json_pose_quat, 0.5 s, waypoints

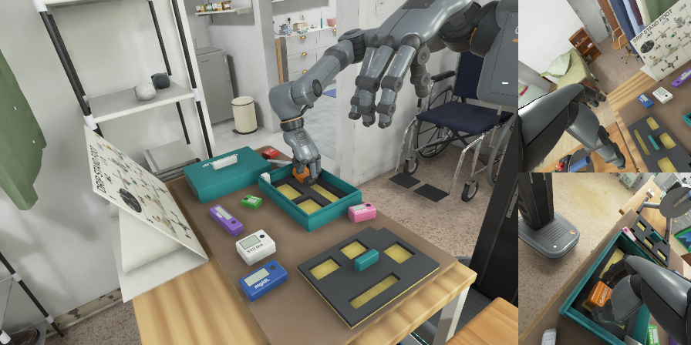R 500 -368 875, 1 -31 -95, 0 95 -31, 43, tips 16 15 123, 26 75 125, 6 74 124, -14 43 56. L 607 -9 1187, 0 0 -100, -100 0 0, 96, tips 17 13 122, 29 -106 123, 6 -107 125, -18 -107 121. Camera 953 249 1330, -39 -77 -50, -85 51 -13
{"right": {"position": [0.500, -0.368, 0.875], "rotation": [0.004, 0.000, 0.988, -0.156], "gripper": 0.043, "thumb": [0.016, 0.015, 0.123], "index": [0.026, 0.075, 0.125], "middle": [0.006, 0.074, 0.124], "ring": [-0.014, 0.043, 0.056]}, "left": {"position": [0.607, -0.009, 1.187], "rotation": [0.000, 0.707, -0.707, 0.000], "gripper": 0.096, "thumb": [0.017, 0.013, 0.122], "index": [0.029, -0.106, 0.123], "middle": [0.006, -0.107, 0.125], "ring": [-0.018, -0.107, 0.121]}}

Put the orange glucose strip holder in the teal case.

{"right": {"position": [0.500, -0.371, 0.882], "gripper": 0.049, "thumb": [0.016, 0.012, 0.124], "index": [0.026, 0.078, 0.125], "middle": [0.006, 0.078, 0.124], "ring": [-0.013, 0.043, 0.056]}}
